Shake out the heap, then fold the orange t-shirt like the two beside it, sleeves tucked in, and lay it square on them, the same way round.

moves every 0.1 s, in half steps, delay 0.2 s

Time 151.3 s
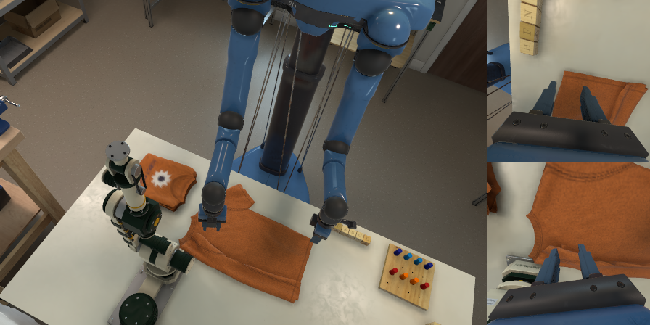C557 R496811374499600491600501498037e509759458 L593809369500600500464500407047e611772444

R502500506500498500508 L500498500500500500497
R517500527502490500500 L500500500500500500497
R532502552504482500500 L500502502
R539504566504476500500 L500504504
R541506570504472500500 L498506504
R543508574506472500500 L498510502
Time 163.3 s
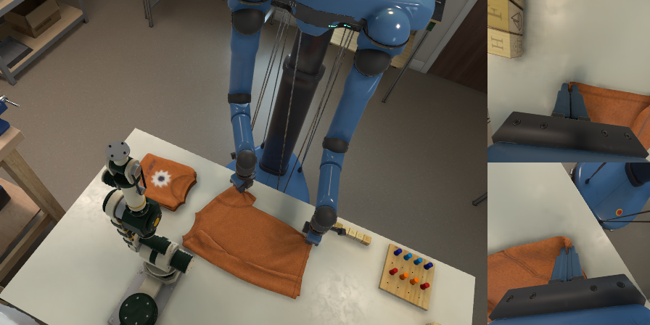C557 R525830425500600500579500562003e518776505 L592830372501600500464500407006e612773449

R509494522 L509494520500500500500
R509496522498500498500 L509496522
R509498524 L509498524
R509498526498500498500 L509498526
R511498527 L509498530
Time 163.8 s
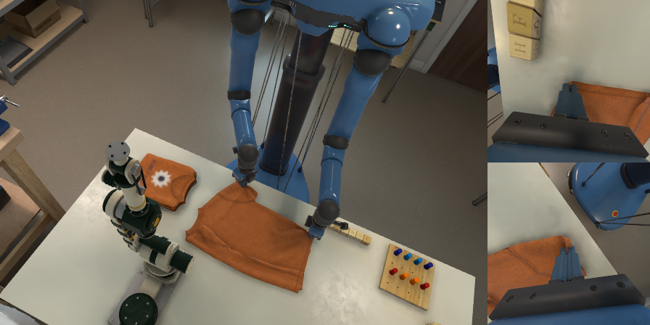C557 R527828431501600499579500561003e518776510 L594828377500600500464500407003e614774454

R511500529 L509498530
R511500531498498498500 L511498531
R509500530 L511498531
R509498530498500498500 L509500530
R511500531 L509500530
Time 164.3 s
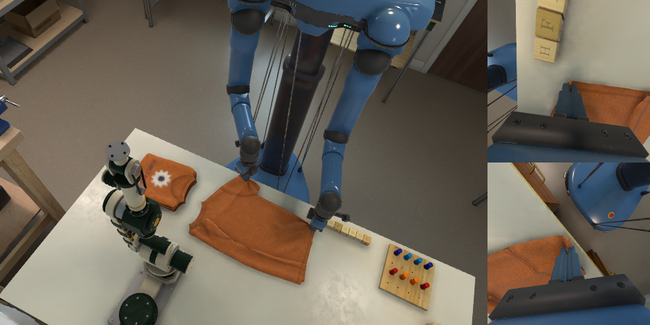C557 R530828439502600498579500562003e516776519 L597827385500600500464500407003e616776462

R511500529 L509500528
R509500524498500498500 L509500526
R505500516 L505500516
hold
hold
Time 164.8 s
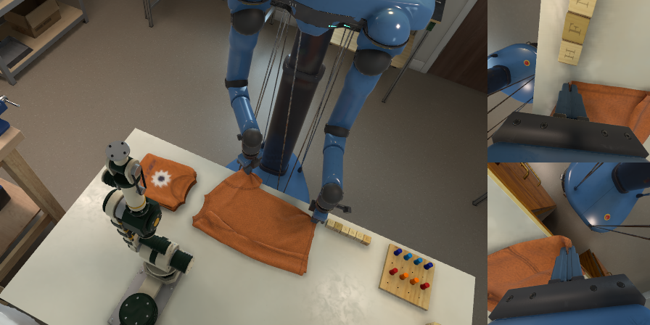C557 R532827446504600496579500562003e514775527 L599827393500600500464500407003e618776470

hold
hold
hold
hold
R496482492496494506500 L500496498
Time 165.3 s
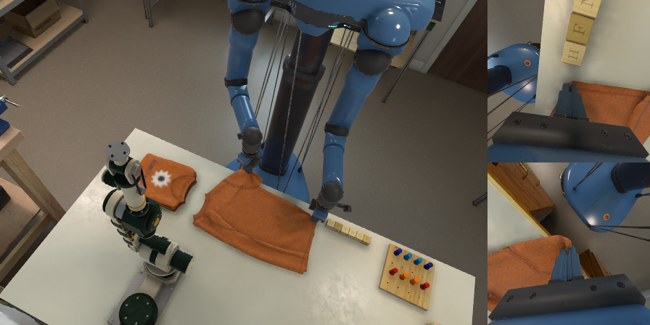C557 R532827447504600496579499562003e514775527 L600827393500600500464500407003e618776471

R493466482490490510500 L500492494
R489462475487488511500 L500490492
R489462471485486511500 L500492492
R489460469485486513500 L498492492
R488462467487484513500 L498492492500498500500
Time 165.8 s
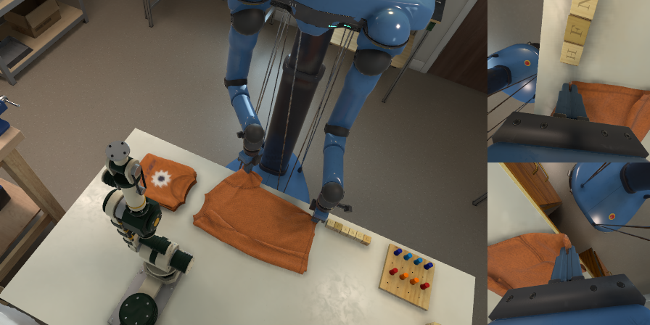C557 R531823444500600491575506566003e514775527 L600826393500600500464500407003e618776470

R484462463490482510500 L496492490
R484464459494480508500 L497492488
R484468455494478510500 L495492488
R482472453494476510500 L495492488
R480478451498476508500 L495494488
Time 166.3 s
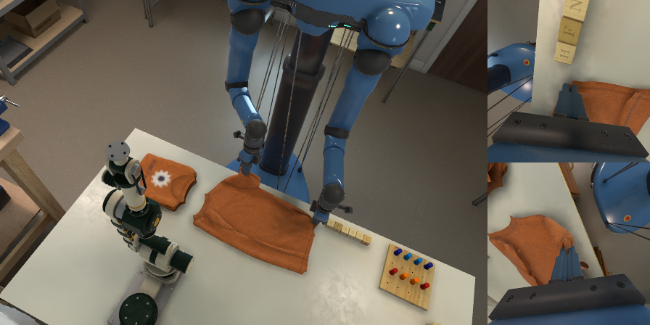C557 R527811434492597479561522576003e515776522 L599824390500600500465500406003e617776467

R480484449502476506500 L495496488
R478488447504476506500 L495498486
R479492445504476506500 L495498484
R481498445506476504500 L495500486502500498500
R480504447508476502500 L495500488504500498500
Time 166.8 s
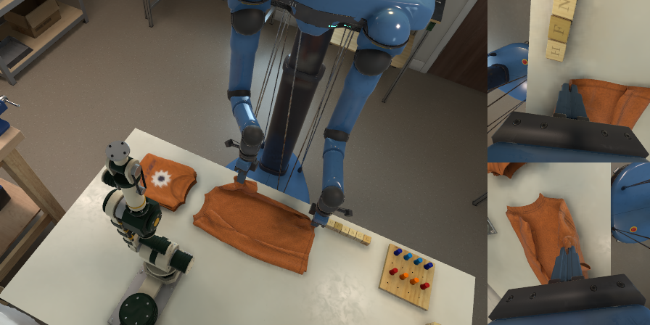C557 R522806420490596475540526588003e518776509 L597822386500600500465500406003e616776463

R480512449510476500500 L497502488504500498500
R480520451512476501500 L496504490506500498500
R482524455512476501500 L496506490506500498500
R484526457512478501500 L496508490506500498500
R484526457510480498500 L496506492506500496500
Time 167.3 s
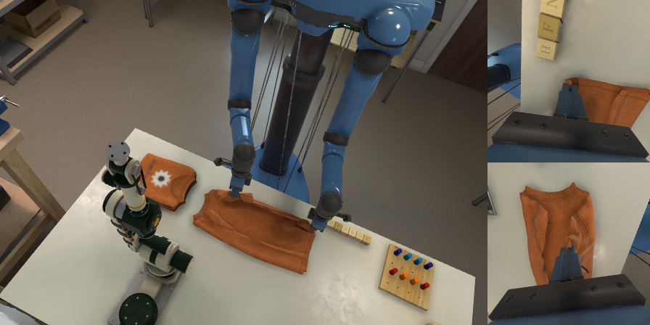C557 R517807407493598481520520596003e518774492 L596823383501600503465503407003e614775457

R484526459510482498500 L496506494506500496500
R486526463508484498500 L498506492506500498500
R488528465508486498500 L498506492506500498500
R488530467508486498500 L498508494506500498500
R487530469508486498500 L496508494506500496500
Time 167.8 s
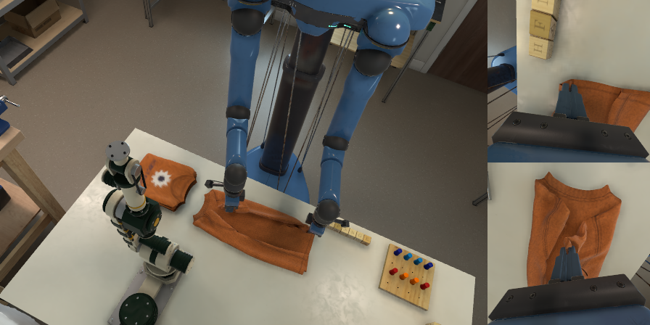C557 R512816394497600492500508600003e516770477 L595825380504599510465511407003e613774451

R489528471506486498500 L498506494506500496500
R491526476506488498500 L498504496506500498500
R495516488504494498500 L498504498
hold
hold
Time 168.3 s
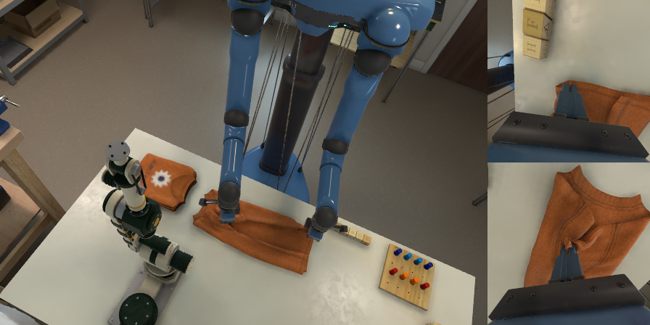C557 R509824386500600500487500599003e515764466 L595827378506599516465517408003e611772446

hold
R500500500
hold
R500500498500498500523 L500500500500500500523
R500498500
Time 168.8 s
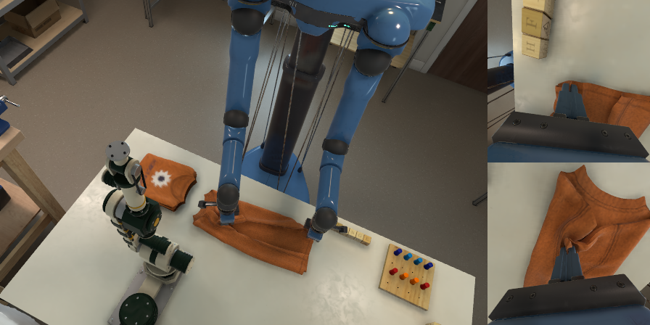C557 R509825385500600500486500599003e514764465 L594827378506598516465517408003e611772446

R500498502500500500500
hold
hold
hold
hold
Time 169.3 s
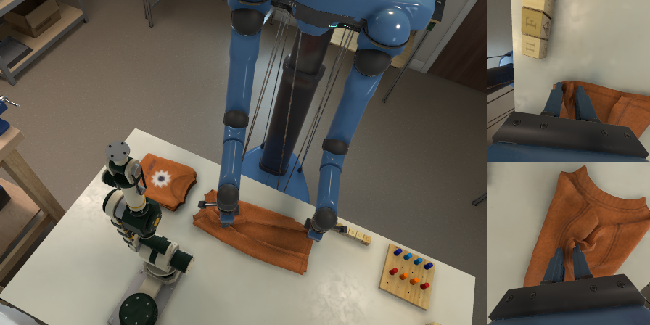C557 R509825385500600500486500599026e514764465 L594827378506598516465517408026e611772446

hold
R498500498 L500498498
R495500486 L495498486
R491498474 L489496471
R489494473500504500500 L487492469496498500500
R491488478500508500500 L489488475492492502500
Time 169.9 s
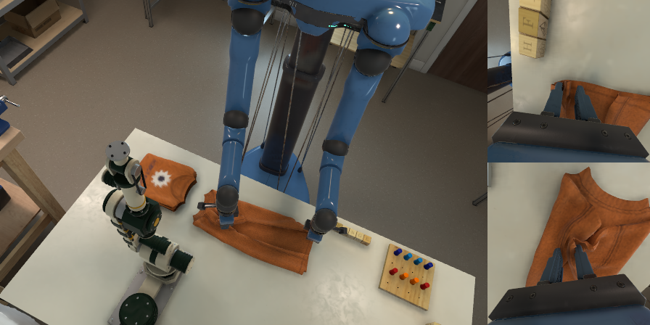C557 R508825384500600500486500599026e514763464 L594827377506598516465517408026e611772445

R497474484500514500500 L493478482488488503500
R499460486500518500500 L495468486484486505500
R501454488500518500500 L496464490484484505500
R502456490500520500521 L496464490484482505521
R504468490498524500500 L496468494488478505500
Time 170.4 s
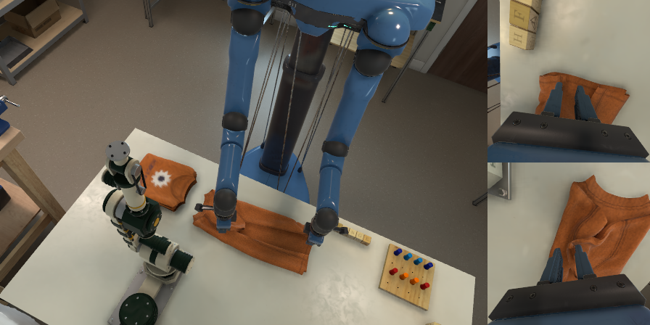C557 R506818378500600500498500600026e513759458 L591821370502600506474507404026e610771443

R507474488498528500500 L496474500492476506500
R508478490498532500500 L494476504492476506500
R508480490496534500500 L490476508494474506500
R510482490496534500500 L487476513494474506500
R512482491498534500500 L485476517494474506500
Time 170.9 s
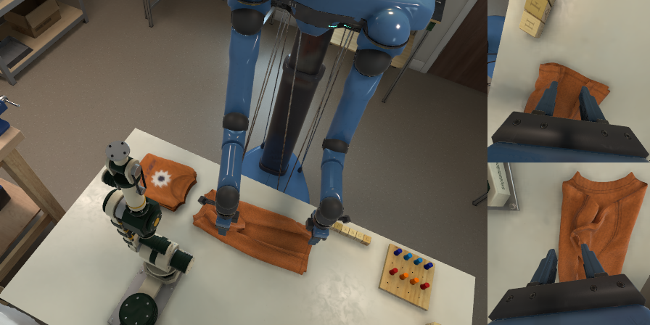C557 R508810375500600498524502597047e513757455 L590813369497600496495495400047e612773447

R515484489498534500500 L483478519494474508500
R517484489496534500500 L483478519494474508500
R519486489496536500500 L481478519494472506500
R519486489496536498500 L479482521494472506500
R521486489496536498500 L477482523494472508500
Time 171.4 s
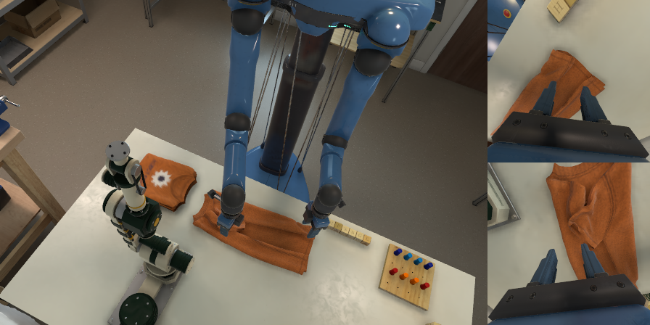C557 R512806372499600495554505584047e515756454 L586807374493599488522490403047e612774453

R523488489498536500500 L477482523494472508500
R523488489498536500500 L477484521494474506500
R523488489496536500507 L477488519494474506507
R523490489498534500500 L477488517494474508500
R525490489498534498500 L479488517496474508500
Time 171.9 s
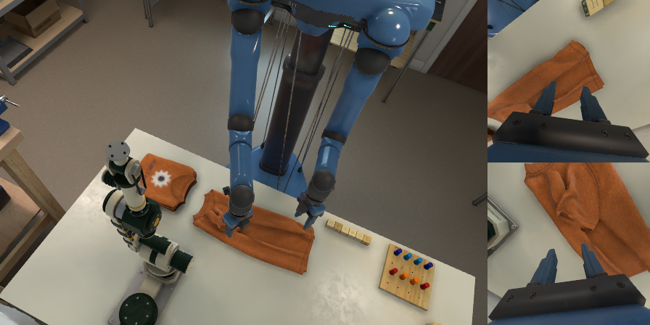C557 R517803369498600493578506563047e518755452 L580803380491598480545486412047e613775460

R526490491498534498500 L479490517498476508500
R528492491500534498500 L477490515498476510500
R528492491500534496500 L479492515498478510500
R529490489500534496500 L479492515498478508500
R531490489500532498500 L477492515498478508500
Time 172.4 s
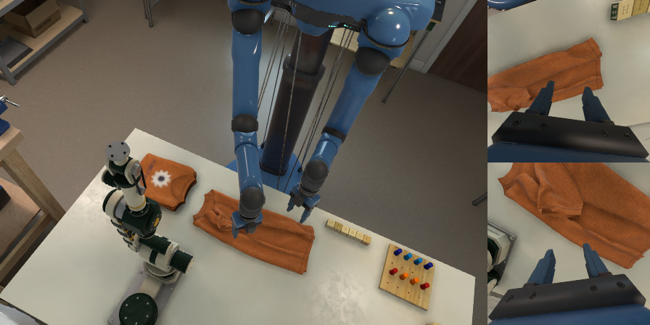C557 R524800366496600493594506533054e521752449 L574800384490596474566487426054e614776464

R532492492500532498500 L477492515500480508500
R534492492500532498500 L477492513500480508500
R535494490500530498500 L477492513500480508500
R533494490500528496500 L477494513498480508500
R532494492500528496500 L479496513498482508500
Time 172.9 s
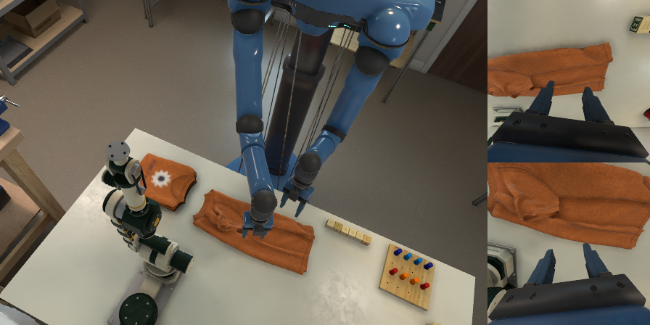C557 R534798363497600494600503499054e525748446 L567797388488595470582492443054e614776466

R534496492500528498500 L479498513500482508500
R535494490500526498500 L479498511500482508500
R532496492500524498500 L479498511498484508500
R528496493500524498500 L481498511498486506500
R516498497500514498500 L490498506500492504500
